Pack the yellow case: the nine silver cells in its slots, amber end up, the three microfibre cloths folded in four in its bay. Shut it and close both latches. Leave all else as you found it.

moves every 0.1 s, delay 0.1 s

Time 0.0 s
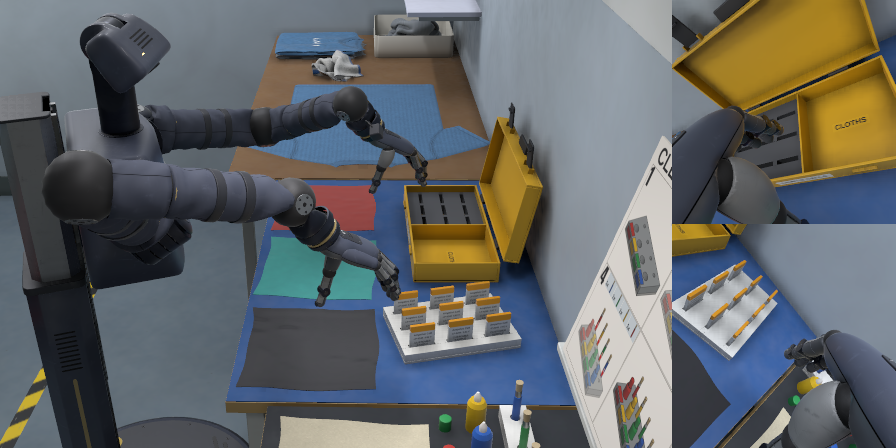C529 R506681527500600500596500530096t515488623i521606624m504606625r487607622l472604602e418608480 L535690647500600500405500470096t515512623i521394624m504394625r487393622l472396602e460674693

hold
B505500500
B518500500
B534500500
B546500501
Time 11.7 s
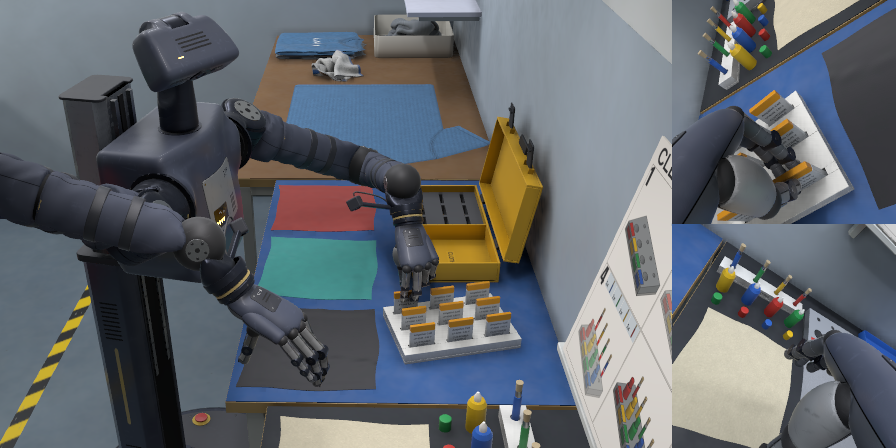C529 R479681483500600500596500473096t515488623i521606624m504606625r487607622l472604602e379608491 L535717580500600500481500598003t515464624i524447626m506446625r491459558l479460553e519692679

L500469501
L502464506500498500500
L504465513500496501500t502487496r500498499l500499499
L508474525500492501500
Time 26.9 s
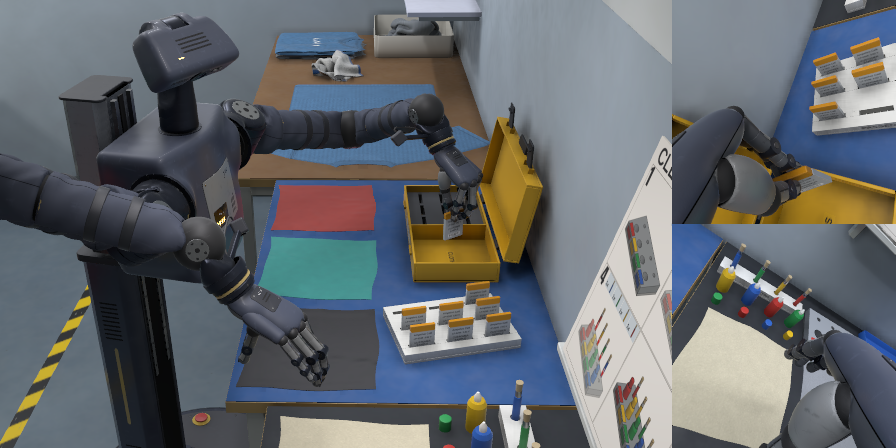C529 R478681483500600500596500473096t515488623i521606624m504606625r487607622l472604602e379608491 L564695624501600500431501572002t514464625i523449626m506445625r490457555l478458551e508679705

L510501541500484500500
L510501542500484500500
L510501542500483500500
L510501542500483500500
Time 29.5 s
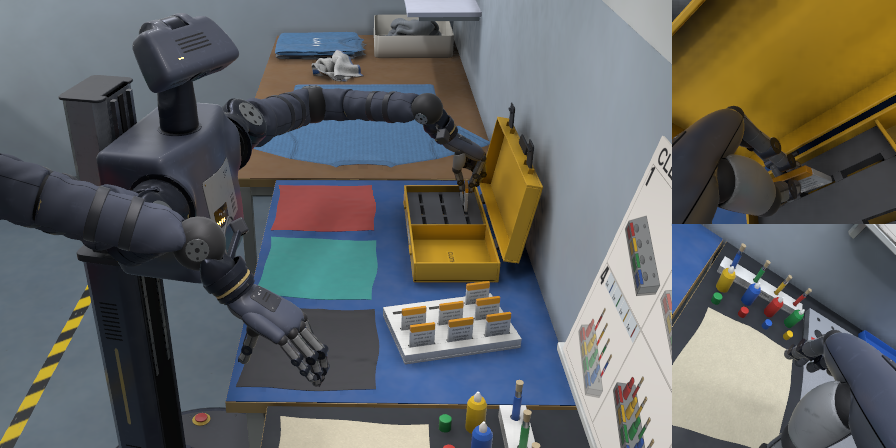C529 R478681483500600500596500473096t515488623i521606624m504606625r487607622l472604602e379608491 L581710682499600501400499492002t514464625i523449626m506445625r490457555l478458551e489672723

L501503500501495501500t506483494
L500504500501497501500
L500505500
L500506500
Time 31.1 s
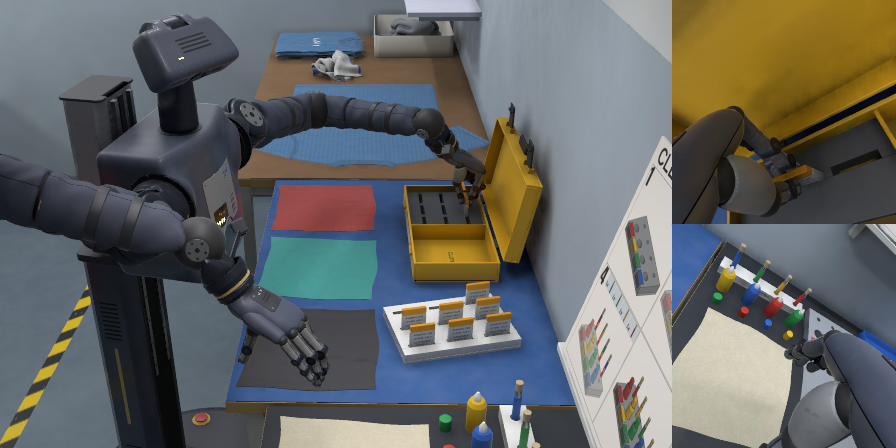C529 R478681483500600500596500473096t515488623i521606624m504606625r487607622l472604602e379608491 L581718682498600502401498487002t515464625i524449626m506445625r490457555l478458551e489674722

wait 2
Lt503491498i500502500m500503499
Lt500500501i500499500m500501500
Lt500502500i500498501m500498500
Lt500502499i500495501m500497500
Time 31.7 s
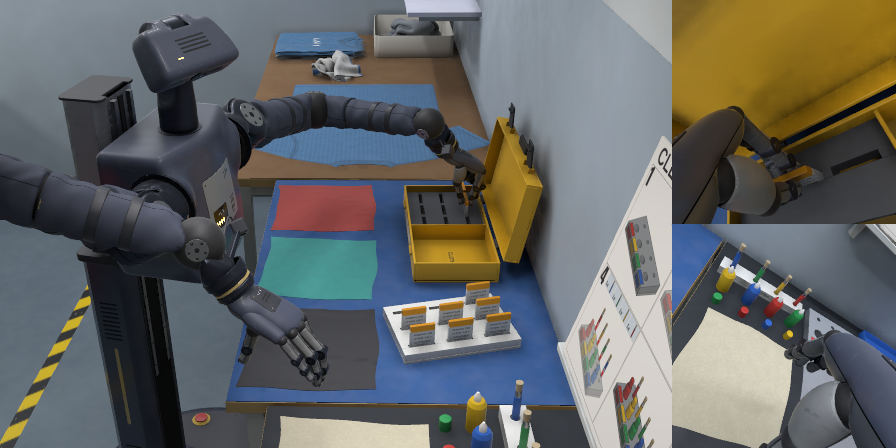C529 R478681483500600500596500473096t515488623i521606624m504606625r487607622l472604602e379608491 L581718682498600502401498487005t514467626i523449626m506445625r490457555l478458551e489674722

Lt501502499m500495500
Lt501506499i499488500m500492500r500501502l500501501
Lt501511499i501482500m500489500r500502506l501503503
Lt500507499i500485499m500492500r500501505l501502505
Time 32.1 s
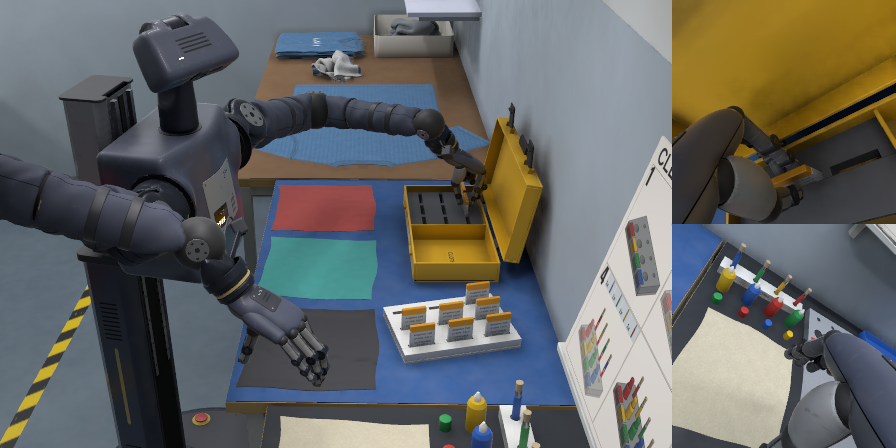C529 R478681483500600500596500473096t515488623i521606624m504606625r487607622l472604602e379608491 L581718682498600502401498487020t515472625i523439627m506436625r490459558l478460552e489674722

Lt500503500i501492499r500501503
Li500499499r500501505l500500502
Lr500501505l500500503
hold
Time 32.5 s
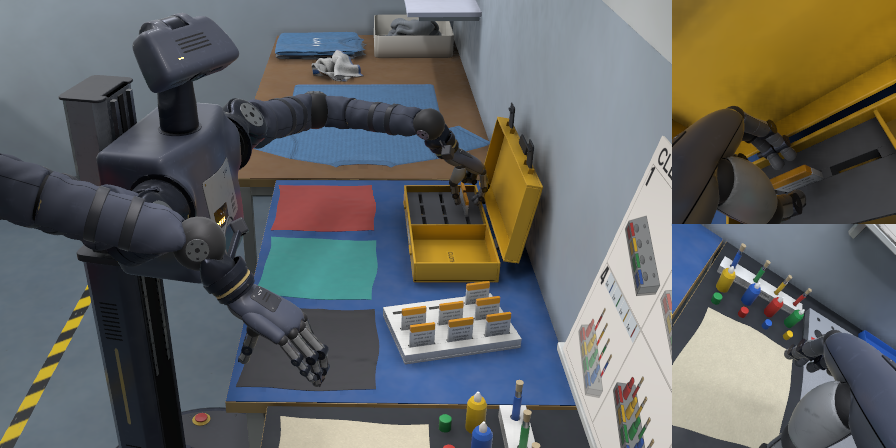C529 R478681483500600500596500473096t515488623i521606624m504606625r487607622l472604602e379608491 L581718682498600502401498487029t515475625i524432625m506432625r490460564l479461556e489674722

Ll500500503
hold
hold
L500492500
L500483500
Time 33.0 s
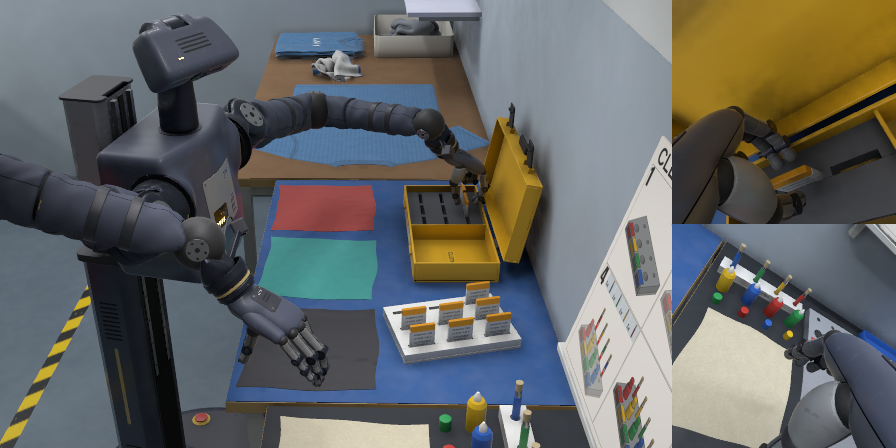C529 R479681483500600500596500473096t515488623i521606624m504606625r487607622l472604602e379608491 L581716682498600502401498486028t515475625i524432625m506432625r490460566l478461559e490674722

L500474499e503492500
L499470495500502500500
L499472484500507500500
L498480472500513500500
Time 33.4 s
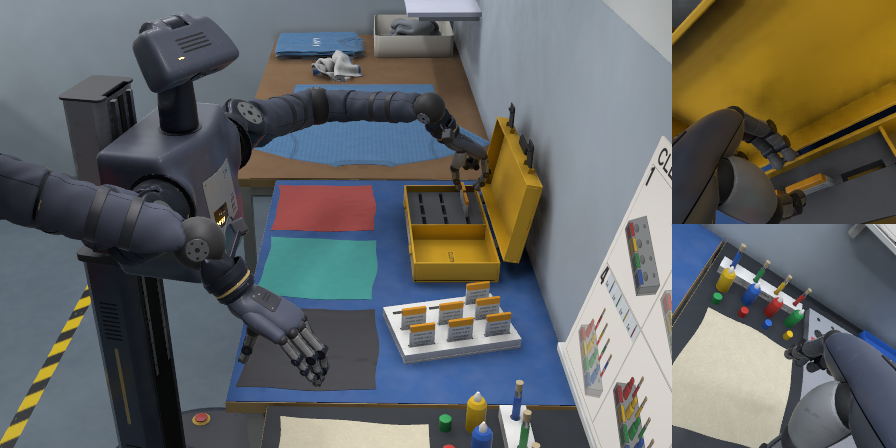C529 R478681483500600500596500473096t515488623i521606624m504606625r487607622l472604602e379608491 L581706679498600502400499491028t515475625i524432625m506432625r490460566l478461559e491672721

L498489465500516500500
L498496463499516500500
L498500463499516500500
L498500464499516500500
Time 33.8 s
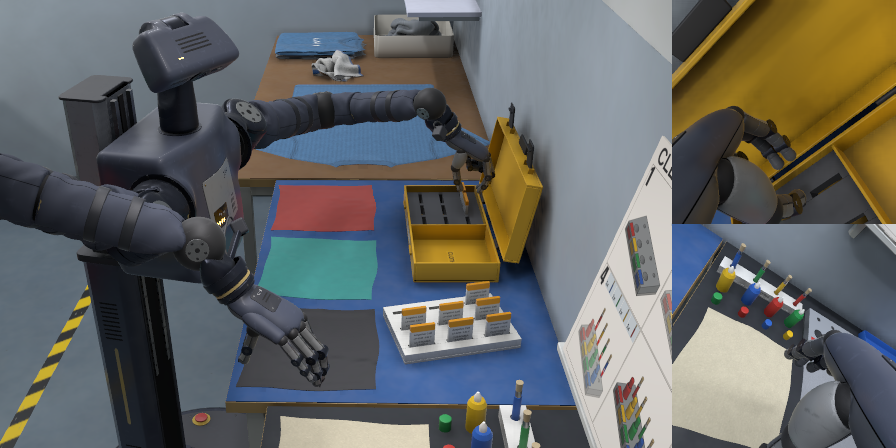C529 R478681483500600500596500473096t515488623i521606624m504606625r487607622l472604602e379608491 L579703664499600502401499515028t515475625i524432625m506432625r490460566l478461559e496674718

L498500463500517500500
L498500463500517500500
L497500463499516500500
L497500463499516500500
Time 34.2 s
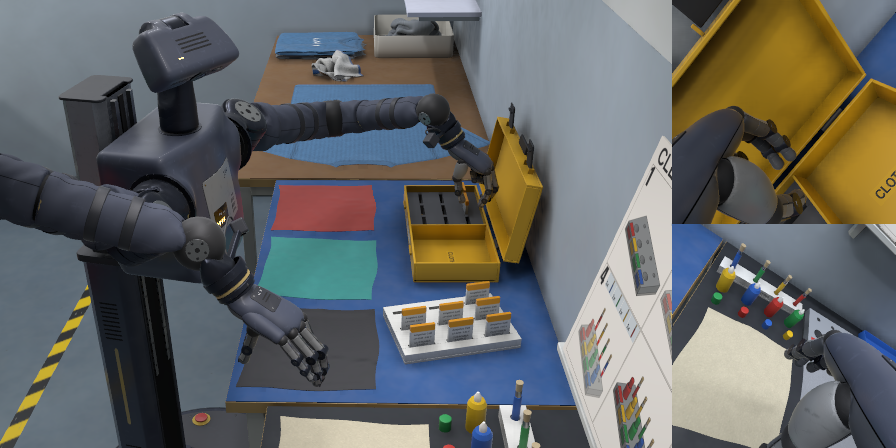C529 R479681483500600500596500473096t515488623i521606624m504606625r487607622l472604602e379608491 L578703648499600502408499538028t515475625i524432625m506432625r490460566l478461559e502678712

L498500463499517500500
L498500463499517500500e516503484
L498500463499516500500
L498500464500516500500
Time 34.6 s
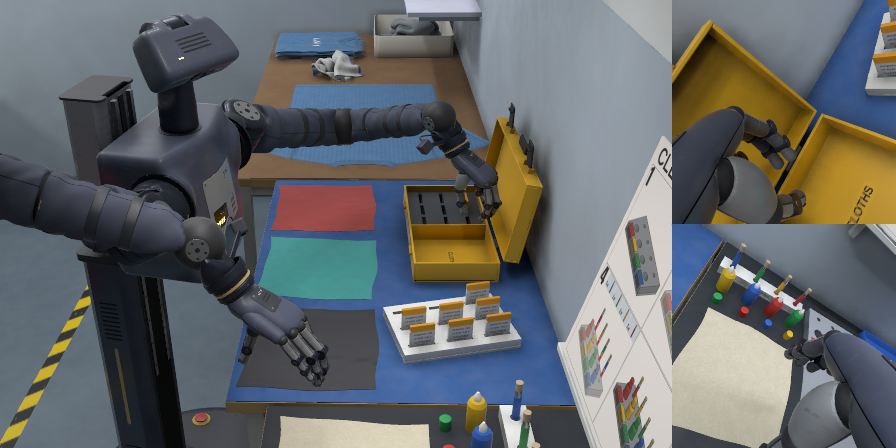C529 R478681483500600500596500473096t515488623i521606624m504606625r487607622l472604602e379608491 L576703630500600501422499563028t515475625i524432625m506432625r490460566l478461559e508680705

L497500464500516500500
L498500464499516500500
L498500463499516500500
L498500463499516500500
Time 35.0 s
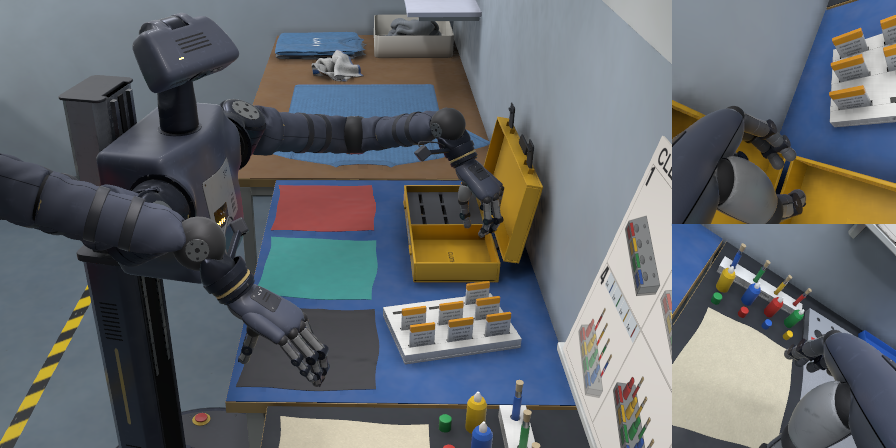C529 R478681483500600500596500473096t515488623i521606624m504606625r487607622l472604602e379608491 L574703616500600501437499578028t515475625i524432625m506432625r490460566l478461559e515682695

L498500463499517500500
L498500464499517500500
L497500464500516500500
L497501463500516499500
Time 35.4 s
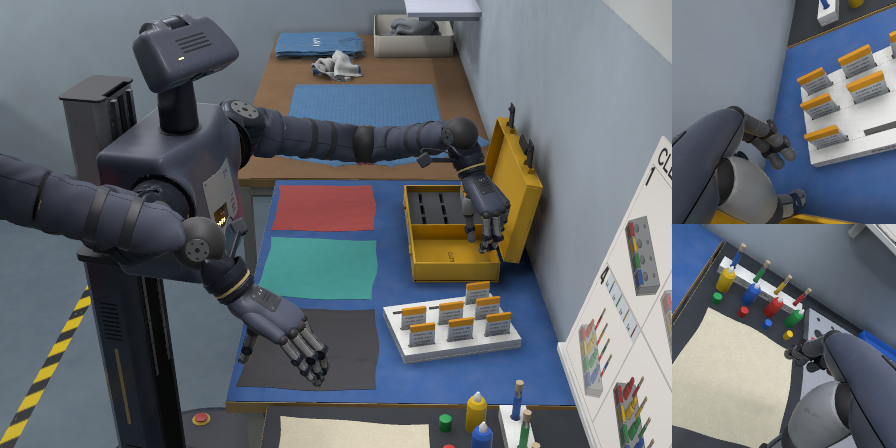C529 R478681483500600500596500473096t515488623i521606624m504606625r487607622l472604602e379608491 L573703601499600501458499591028t515475625i524432625m506432625r490460566l478461559e521683682

L498508464499516499500
L498516468499514500500
L499525480500509500500
L499530492500504500500
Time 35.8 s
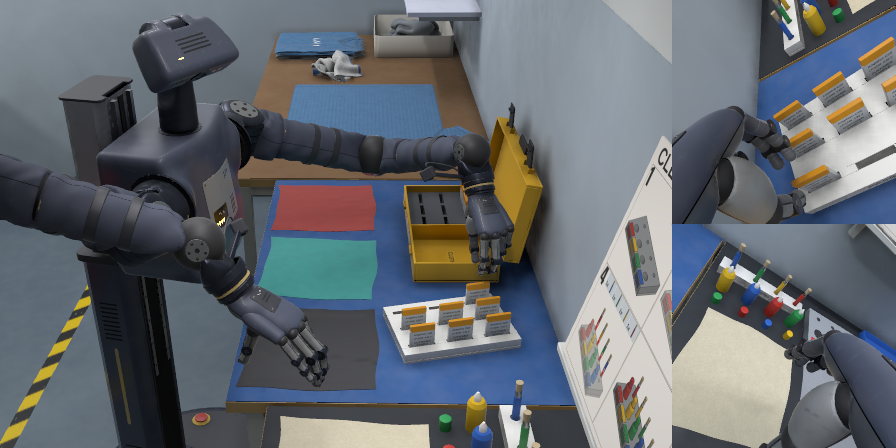C529 R478681483500600500596500473096t515488623i521606624m504606625r487607622l472604602e379608491 L571709587500600501477500597028t515475625i524432625m506432625r490460566l478461559e524686672

L500527499
L500520500
L500511500
hold
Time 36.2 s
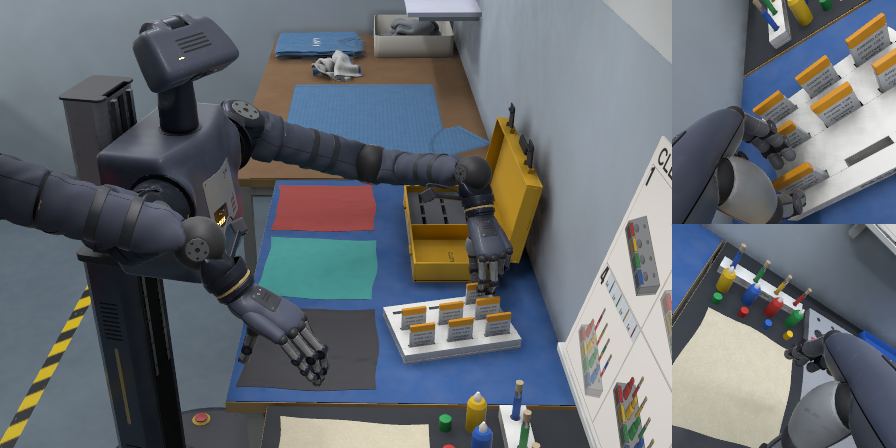C529 R478681483500600500596500473096t515488623i521606624m504606625r487607622l472604602e379608491 L571718587500600500478500598028t515475625i524432625m506432625r490460566l478461559e522690672

hold
hold
L500500500t500494500i500505500m500505500
hold
Li500505500m500505500
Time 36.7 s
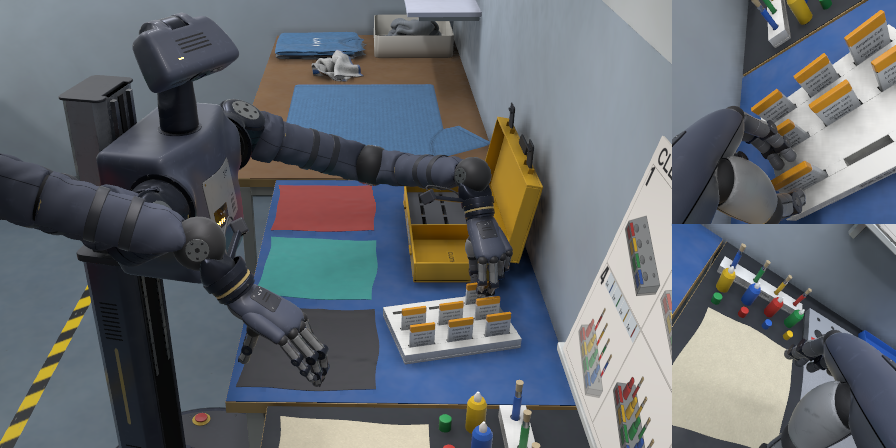C529 R478681483500600500596500473096t515488623i521606624m504606625r487607622l472604602e379608491 L571718587500600500478500598021t515471625i524435625m506436625r490460566l478461559e522690672

Lt500495500i500505500m500505500
Lt500495500i500505500m500505500
Li500505500m500505500
Lt500495500i500505500m500505500
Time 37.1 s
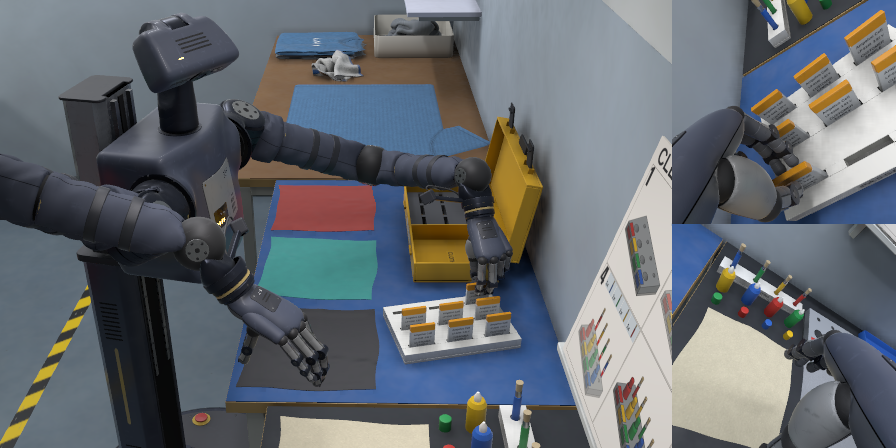C529 R478681483500600500596500473096t515488623i521606624m504606625r487607622l472604602e379608491 L571718587500600500478500598010t516466625i524441626m506441625r490460566l478461559e522690672

Lt499495500i500505500m500505500
Lt499495500i500506500m500505500
Lt500500499i500506500m500500499
Lt501494498i499502499m500502499
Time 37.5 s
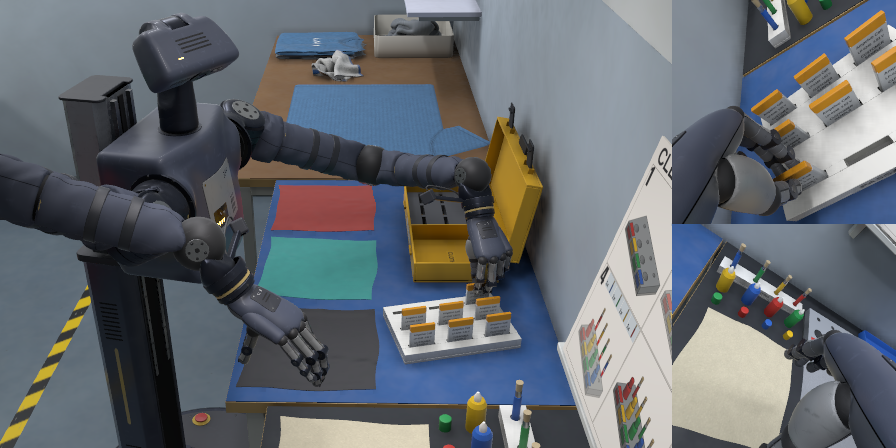C529 R478681483500600500596500473096t515488623i521606624m504606625r487607622l472604602e379608491 L571718587500600500478500598004t515464625i524446626m506445626r490460566l478461559e522690672

Lt501488496i499503498m500504498r500500498l501500498
Lt502483494i498504497m500506497r500500497
Lt501485495l501499497
Li499507497m499507496r500500497
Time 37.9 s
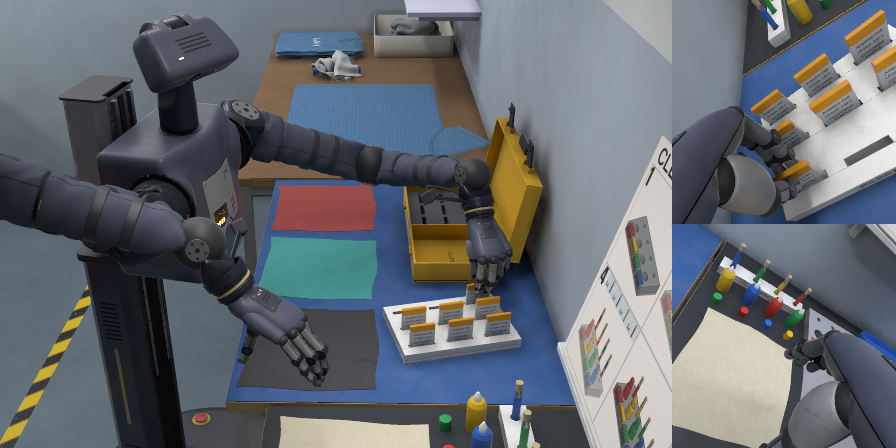C529 R478681483500600500596500473096t515488623i521606624m504606625r487607622l472604602e379608491 L571718587500600500478500598003t515462624i523444626m507444625r490460563l479461557e522690672

Lt501487496i499508497m499507497r500500497l500500498
Ll500500498
Lr500500497l500500498
hold
L500496500r500499497l500499498
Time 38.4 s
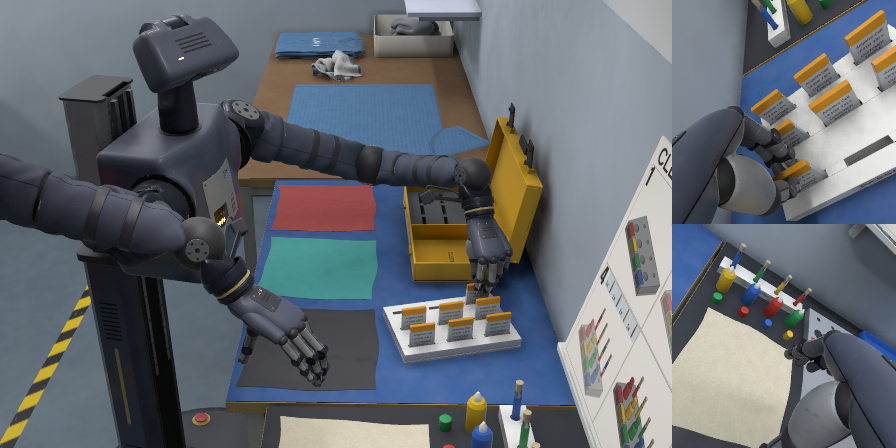C529 R478681483500600500596500473096t515488623i521606624m504606625r487607622l472604602e379608491 L571718587500600500478500598002t515462624i524445625m506445625r491460560l479460554e522690672

L500489500
L500480500
L499471500r499499499l500499498e505485501
L500464501e507481500
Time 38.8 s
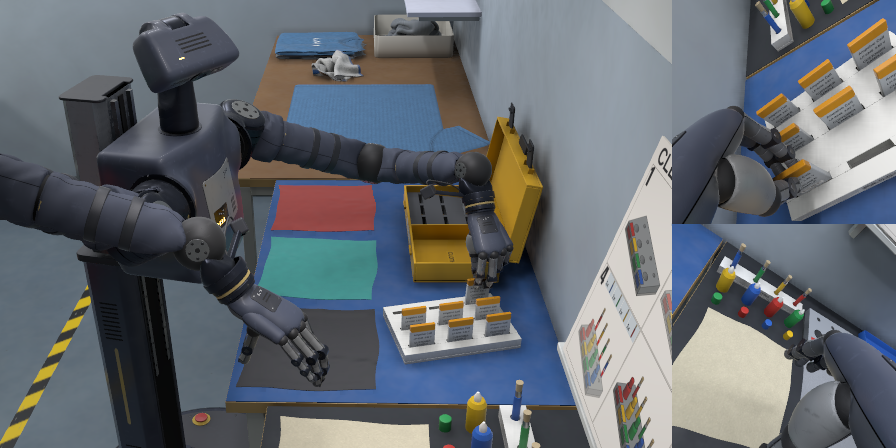C529 R479681483500600500596500473096t515488623i521606624m504606625r487607622l472604602e379608491 L571713587500600500478500598002t515462624i524445625m506444625r491459557l479459552e524686671

L500459502500499500500e507480499
L501463509500496500500r500499499e504483504
L501471520500490500500
L502483530500486500500
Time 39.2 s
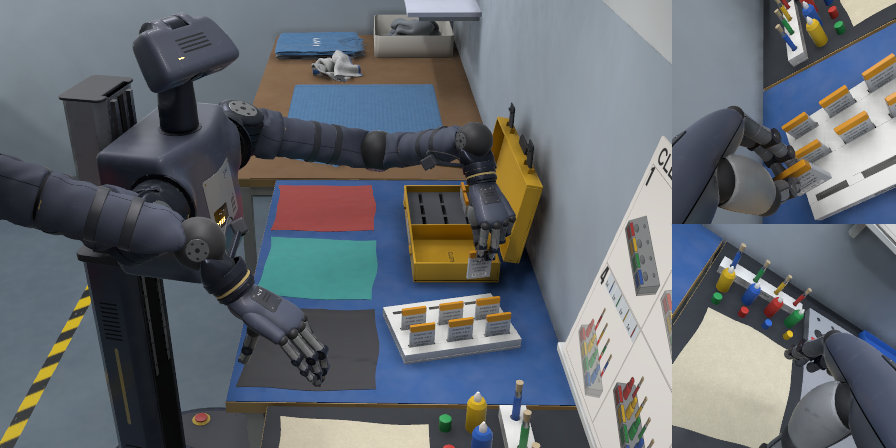C529 R478681483500600500596500473096t515488623i521606624m504606625r487607622l472604602e379608491 L572697590500600500474500596002t515462624i524445625m506444625r490458556l478458551e525679674

L502493534500485500500
L502500534500484500500
L502501533500484500500
L502501533500484500500
